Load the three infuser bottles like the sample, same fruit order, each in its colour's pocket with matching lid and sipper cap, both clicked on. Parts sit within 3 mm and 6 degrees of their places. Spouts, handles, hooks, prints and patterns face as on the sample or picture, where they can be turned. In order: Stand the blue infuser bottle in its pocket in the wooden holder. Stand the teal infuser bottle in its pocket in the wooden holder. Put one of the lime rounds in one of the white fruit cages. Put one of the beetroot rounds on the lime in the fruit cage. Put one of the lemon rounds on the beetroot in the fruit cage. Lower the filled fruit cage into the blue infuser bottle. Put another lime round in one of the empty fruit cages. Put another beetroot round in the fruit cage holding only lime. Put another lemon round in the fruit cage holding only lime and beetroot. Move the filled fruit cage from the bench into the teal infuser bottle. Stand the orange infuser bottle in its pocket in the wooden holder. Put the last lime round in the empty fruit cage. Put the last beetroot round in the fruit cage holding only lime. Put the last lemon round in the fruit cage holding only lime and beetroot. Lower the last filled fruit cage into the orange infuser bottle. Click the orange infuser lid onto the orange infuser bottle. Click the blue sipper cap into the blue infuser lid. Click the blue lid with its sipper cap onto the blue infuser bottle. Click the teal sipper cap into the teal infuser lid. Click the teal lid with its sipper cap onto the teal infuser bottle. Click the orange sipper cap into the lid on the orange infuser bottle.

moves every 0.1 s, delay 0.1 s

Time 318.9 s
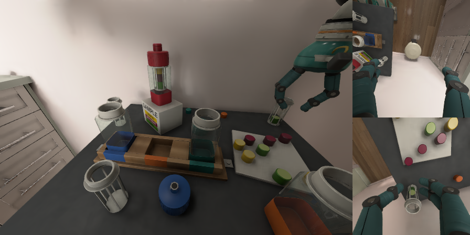C533 R586536322501600500413500549032t500475646i512524647m488524647e622472257 L403485316501600500400501506126t500575645i512426647m488426647e374446250 E504533

R494511485500518500500
R495511485500518500500
R495511486500517501500e505501495
R497512489499513501500
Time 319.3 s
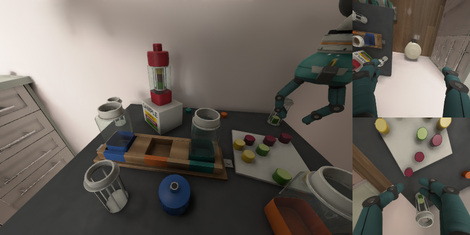C533 R583541315501600500429501570032t500475646i512524647m488524647e624474254 L403485316501600500400501506126t500575645i512426647m488426647e374446249 E504533

R498511493500509500500
R499509497500505500500
R499508499
hold
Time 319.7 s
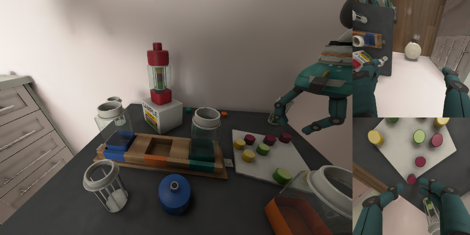C533 R582545311501600500440500580032t500475646i512524647m488524647e625475252 L403484316501600500400501506126t500575645i512426647m488426647e374446249 E504533

R500502500
hold
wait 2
R500504500
R500509500
